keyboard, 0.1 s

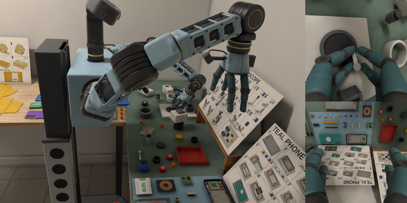R 236 304 654, 0 100 0, -14 0 99, 112, tips 19 -66 131, 19 66 131, -19 66 131, -19 -66 131. L 187 683 1316, -41 83 37, 3 -40 92, 3, tips 19 10 131, 19 -10 131, -19 -12 132, -19 15 133. Base. Camera 1530, 3 46 89, 100 -7 0

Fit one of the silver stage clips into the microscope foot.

L> d1 s1 middle 0 2 -2 ring 0 1 0
